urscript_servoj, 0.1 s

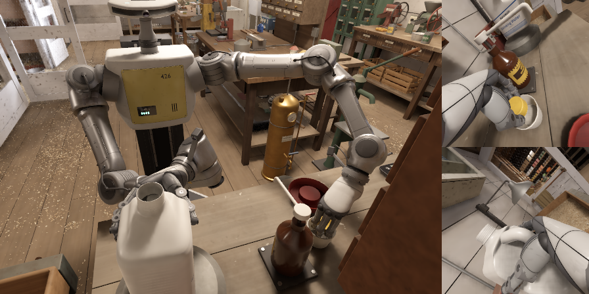R joints 51 -1 -36 85 -58 -100 149, 729 -60 1146, 100 -6 -5, -6 -100 1, 104, tips 8 -14 131, 26 119 131, 7 115 135, -11 115 131. L joints 89 70 -119 70 -15 47 94, 699 372 940, 0 0 -100, -47 88 0, 39, tips 14 -20 134, 25 -74 135, 7 -77 135, -11 -70 131. Torso joints 688. Camera 1030 -42 1516, -77 26 -58, 31 95 1
servoj([0.8854, -0.0161, -0.6236, 1.4884, -1.0180, -1.7527, 2.5993]) # right
rq_move(0) # right
set_thumb([0.008, -0.014, 0.131]) # right
set_index([0.026, 0.119, 0.131]) # right
set_middle([0.007, 0.115, 0.135]) # right
set_ring([-0.011, 0.115, 0.131]) # right
servoj([1.5553, 1.2294, -2.0780, 1.2163, -0.2662, 0.8126, 1.6406]) # left
rq_move(159) # left
set_thumb([0.014, -0.020, 0.134]) # left
set_index([0.025, -0.074, 0.135]) # left
set_middle([0.007, -0.077, 0.135]) # left
set_ring([-0.011, -0.070, 0.131]) # left
set_torso([0.688])

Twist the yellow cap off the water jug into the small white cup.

servoj([0.8863, -0.0160, -0.6231, 1.4908, -1.0192, -1.7536, 2.5966]) # right
rq_move(10) # right
set_thumb([0.002, 0.020, 0.132]) # right
set_index([0.023, 0.082, 0.138]) # right
set_middle([0.008, 0.090, 0.136]) # right
set_ring([-0.010, 0.100, 0.133]) # right
servoj([1.5455, 1.2281, -2.0741, 1.2193, -0.2652, 0.8031, 1.6336]) # left
rq_move(192) # left
set_thumb([0.014, -0.024, 0.134]) # left
set_index([0.024, -0.073, 0.135]) # left
set_middle([0.007, -0.075, 0.134]) # left
